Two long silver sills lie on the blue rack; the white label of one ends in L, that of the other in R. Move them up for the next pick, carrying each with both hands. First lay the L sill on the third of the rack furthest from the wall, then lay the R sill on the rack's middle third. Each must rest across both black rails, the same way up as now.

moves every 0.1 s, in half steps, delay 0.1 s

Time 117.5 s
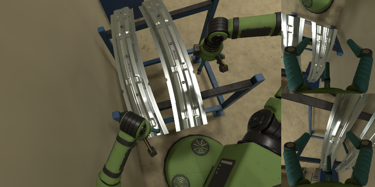C569 R546683342500600500447500415102e613613325 L476684267500600500447500415102e451649206

hold
Re503514503
Re508536509
Re511554512
Re508560513
Re506562513
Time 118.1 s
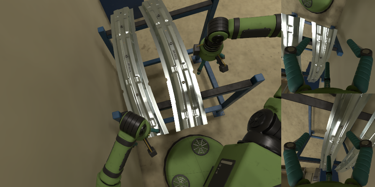C569 R546683342500600500447500415102e614617326 L476684267500600500447500415102e451649206

Re503556511
Re501546509
Re497538508
Re500536506
hold
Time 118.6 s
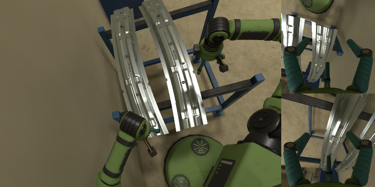C569 R547683343500600500447500416102e615628328 L476684267500600500447500415102e451649206

R500500500500498500460e501526504 L501500503500500500460
R502494501499490504460e510506495 L515514520504502489460e501500503
R504486499499478510460 L530528544509502473460e503500505
R498490506499460515460 L545540561514502458460e504508506
R488500511504444514474 L552542570516502451471e511524512
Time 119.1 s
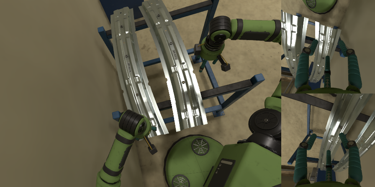C569 R547682343497600499452498412063e616631327 L479686271508600502446506416056e452649207

R475516519508434509500 L558540568517500449500
R464526526514430503500 L559538564518498447500
R456534532516428497500 L561532558516496446500
R453536535519428494500 L560528554516494446500e530574510
R451536539521428488500 L560522547513492448500
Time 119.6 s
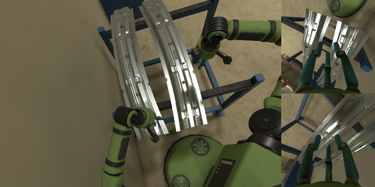C569 R541686347493600503496503400045e614632329 L491694284542590512454533418036e455657209

R451536540524430485500 L558518541513490448500
R449536544523432480500 L556512534513486448500
R449536546524432479500 L553508530511484447500
R449532546525434475500 L551504525511484449500
R450530549526434473500 L548500520511482449500
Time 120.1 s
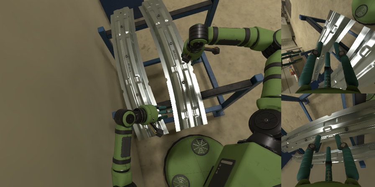C569 R531693356500599516544515411045e601645335 L502697291570568523476553418036e461671210

R451528551525436470500 L544498515510480451500
R451526551525436468500 L540498507510478451500
R451524551526438466500e430524506 L535498501510476451500
R449520551527438465500e433516505 L533500496508472452500
R449516551528440461500e431508504 L529502489507470454500
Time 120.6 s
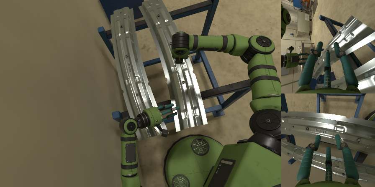C569 R522699366509594534580513442045e587654337 L511697294584539538507561421036e467684204

R447514550528442461500 L524502479506468456500
R446510549528444459500 L522506467508466458500
R446506549527444456500 L519514456507462460500
R444502547528446454500 L520522441508460465500
R444500547528446453500 L520532429506460470500
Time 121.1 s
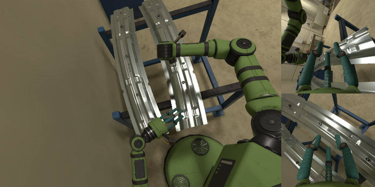C569 R511701376517582555598494479045e573656337 L516698288580512559543557430036e476699188

R443498544528448453500 L516538419505460478500
R443494544529450451500 L516542413503462486500
R442492542529450451500 L515546412501464490500
R442492542529450451500 L515546412500466494500
R440492541529452451500 L511542422500472494500
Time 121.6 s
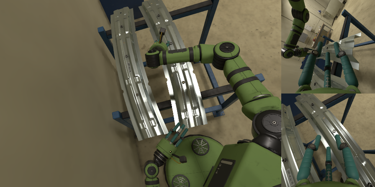C569 R500701385518563575592462509045e560657335 L519706272562501578567552446036e490707160

R440492541529452451500 L509534435501478496500
R446494537525458456500 L505522460501486498500
R456496532521464463500 L503512480
R472498522515476475500
hold
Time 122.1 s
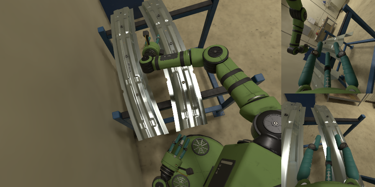C569 R489699392511544589571433524045e551657333 L520711262552500586574550455036e501705144

hold
hold
hold
R500502500 L500502500
R500514500e503518499 L500512500e496512499
R500530500e503534499 L500530500e496528499
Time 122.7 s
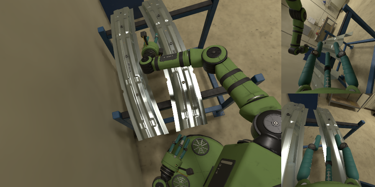C569 R488699393509542590567430525045e550657332 L520712262552500586574550455036e501705144

R500550500e501550498 L500550500e501544498
R500562500e499558497 L500562500e504552499
R500564500e499558497 L500564500e506556500
R500562500e500558500 L500562500e504556499
R500556500e500556500 L500556500e501556498
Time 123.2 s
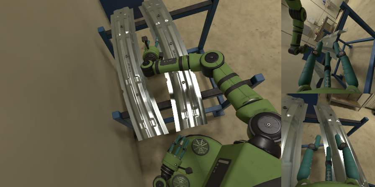C569 R488710393509542590567430525045e550666332 L520722262552500586574550455036e501713144

R500554500e502556501 L500554500e498556499
R500552500e502554501 L500552500e498556499
R500544500e503550503 L500544500e494554498
R500528500e503534503 L500528500e495538496
Le494520498
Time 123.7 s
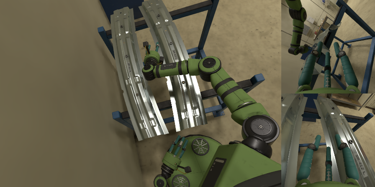C569 R488720393509542590567430525045e550677332 L520732262552500586574550455036e501724144

hold
hold
hold
R500524500 L499512508501498496500
R500548500 L497522516501498492500
R500570500498498499500 L496532524501498490500
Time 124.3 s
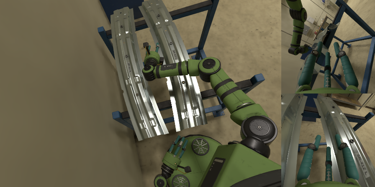C569 R488721393509542590567431525045e550679332 L520733262551500586574550455036e501727144

R499580502 L494534530501498490500
R501578503499498491500 L495530534503500492500
R504570501497498482500 L492520535502500494500
R509550503499496472500 L493512534
R511532504498496468500 L492506531
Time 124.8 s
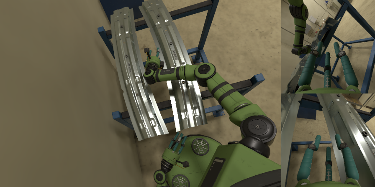C569 R488736393510542590564428526045e546686328 L519739267551496586578546457036e504730151

R513518504499496464500 L492502529
R513510504499496464500 L492500529
R511508504499496464500 L492500529
R513506506499498464500 L492500529
R513506506499498464500 L494500525
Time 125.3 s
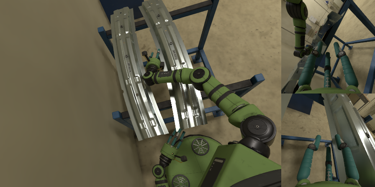C569 R491740394518540590545415529045e542688325 L517740274551495586578546457036e503732157

R513506506500498462500 L495500522
R513506504500496462500 L497498514
R513506504499496464500 L497496508500498500464
R511506504498496468500 L499494504
R509504505500498475500
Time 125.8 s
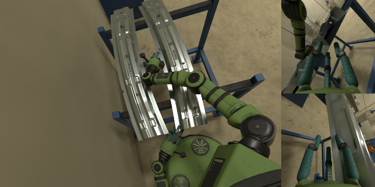C569 R493741395525535590521407530045e537690322 L517739277551495586578545457035e502732161

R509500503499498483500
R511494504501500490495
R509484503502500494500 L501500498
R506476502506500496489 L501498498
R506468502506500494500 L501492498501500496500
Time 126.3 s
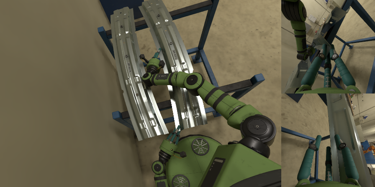C569 R495741396528531591509405529041e536690320 L517738278550497586577546457009e501732160

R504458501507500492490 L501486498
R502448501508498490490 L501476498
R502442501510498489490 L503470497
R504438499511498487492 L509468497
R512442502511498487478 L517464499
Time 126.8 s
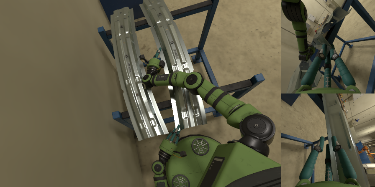C569 R496736396529519594504402519021e536690321 L516736278550499587577547457010e499731159

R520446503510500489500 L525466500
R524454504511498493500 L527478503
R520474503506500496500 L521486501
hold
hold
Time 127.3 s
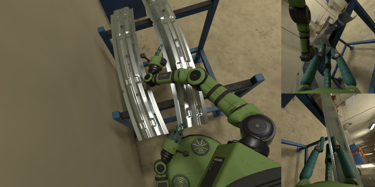C569 R499729397529510595498401511022e540687325 L519730279550496587578545457017e499731159

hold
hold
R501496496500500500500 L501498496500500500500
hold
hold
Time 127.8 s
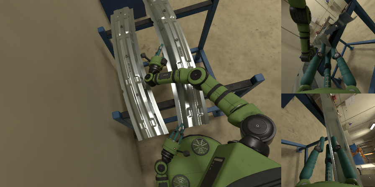C569 R499729397529510595498401511022e540687325 L520730279550496586578545457017e499731160

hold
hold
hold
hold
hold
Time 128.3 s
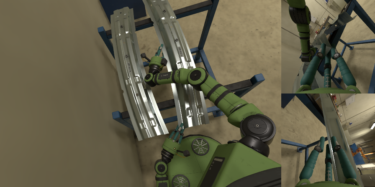C569 R499729397530510595499401511022e540688325 L520730279550498586577546456016e498731159

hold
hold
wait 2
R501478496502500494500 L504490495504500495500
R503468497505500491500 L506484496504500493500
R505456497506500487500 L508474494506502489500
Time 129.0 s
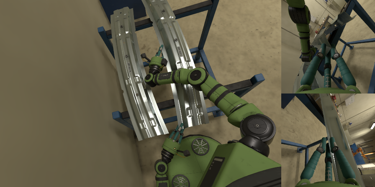C569 R499729397529510595499401511012e540688325 L520730279550498587577546457015e498731159

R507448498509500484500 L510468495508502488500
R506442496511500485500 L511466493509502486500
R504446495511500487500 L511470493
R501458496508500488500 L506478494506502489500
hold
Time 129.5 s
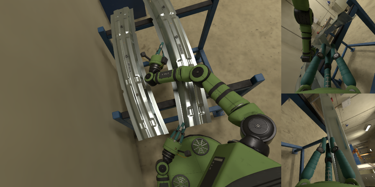C569 R500722397530505595493400507012e542685327 L521725279550494587579544458015e499731159

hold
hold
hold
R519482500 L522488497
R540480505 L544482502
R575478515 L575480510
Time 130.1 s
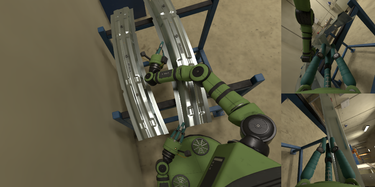C569 R501721397530504595492401507012e543684328 L522724279550493586580543458015e499731160

R602476522 L599482518
R620480525 L615488522
R626486525 L621494522
R626492525 L624500520
R626496525 L622504520502504494500
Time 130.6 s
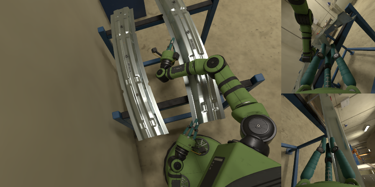C569 R519720401530504595492401507012e560680335 L540723284550493586580544458015e505734164

R625498525504502495500 L620504521
R621500523 L616506520
R611502522 L610508518
R601504519 L601512515
R583512515 L585518511
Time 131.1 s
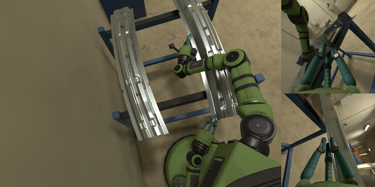C569 R543723407530504595493400507012e579677337 L563725289550493586579543457015e521735170

R568520512 L567526508
R542528506503502497500 L542532501
R523534501503502499500 L522536499
R507536498503502505500 L506534494
R501536496501502509500 L503530492
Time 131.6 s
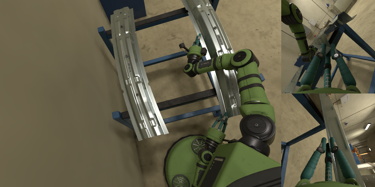C569 R556729410531504595493400507012e585678337 L575732292550493586579543457015e525735175

R499530496501502511500 L500524494503502497500
R501526496497500509500 L500522494
R501520496495500509500 L500518494
R501514496 L500516494
hold
